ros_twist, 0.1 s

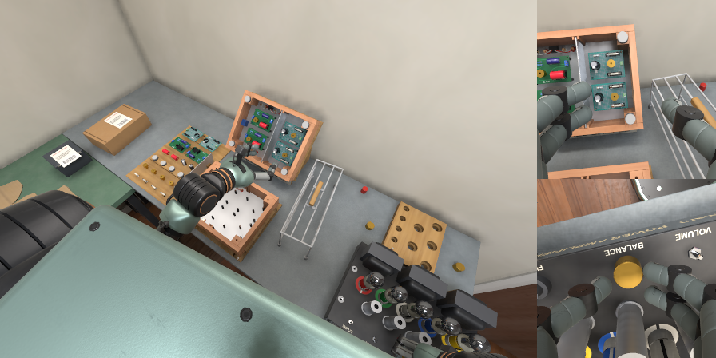R 209 -312 905, 1 1 -100, 32 95 1, 26, tips 0 -21 144, 12 22 145, -12 23 146. L 471 219 1121, 91 -20 -38, -25 -96 -10, 59, tips 0 39 146, 12 -37 147, -12 -37 147. Base. Camera 115 31 1609, 51 24 -83, 43 -90 0

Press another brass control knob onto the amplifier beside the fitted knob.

right_twist: {linear: {x: 0.126, y: 0.047, z: 0.183}, angular: {x: 0.03, y: -0.05, z: 0.09}}
right_gripper: {position: 0.035}
right_thumb: {thumb_x: 0.000, thumb_y: -0.010, thumb_z: 0.000}
right_index: {index_x: 0.000, index_y: 0.011, index_z: 0.000}
right_middle: {middle_x: 0.000, middle_y: 0.000, middle_z: 0.000}
left_twist: {linear: {x: -0.003, y: 0.001, z: 0.001}, angular: {x: 0.00, y: 0.00, z: 0.00}}
left_gripper: {position: 0.059}
left_thumb: {thumb_x: 0.000, thumb_y: 0.000, thumb_z: 0.000}
left_index: {index_x: 0.000, index_y: 0.000, index_z: 0.000}
left_middle: {middle_x: 0.000, middle_y: 0.000, middle_z: 0.000}
cmd_vel: {linear: {x: 0.000, y: 0.000}, angular: {z: 0.00}}
